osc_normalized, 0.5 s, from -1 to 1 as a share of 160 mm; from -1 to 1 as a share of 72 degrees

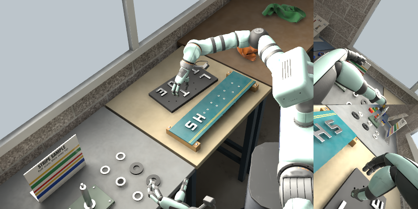R 536 -330 89, -1 1 -100, 53 85 0, 47, tips 13 10 105, 18 69 105, 3 70 105. L 434 330 371, 28 -95 -16, -96 -28 -4, 81, tips 13 10 103, 18 -89 104, 3 -89 105. Base. Camera 266 885 1292, 22 -66 -72, -97 -24 -7

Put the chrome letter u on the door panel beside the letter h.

[0.334, -0.540, -0.133, 0.001, 0.000, -0.034, -0.17, 0.000, 0.000, 0.000, 0.000, 0.000, 0.000, 0.000, 0.000, 0.000, -0.001, -0.002, 0.001, 0.000, 0.000, 0.000, -1.00, 0.000, 0.000, 0.000, 0.000, 0.000, 0.000, 0.000, 0.000, 0.000, 0.000, 0.000, 0.000]
